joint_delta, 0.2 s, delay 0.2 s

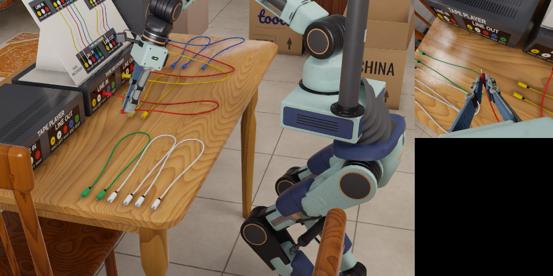R joints 15 65 90 109 -83 64 44, 444 388 852, 25 33 -91, 79 -61 0, 11. Torso joints 213. Base. Camera -494 1634 1571, 43 -77 -47, -88 -48 -1

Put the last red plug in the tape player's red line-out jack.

R263494365282450573813495 T499 B500500500
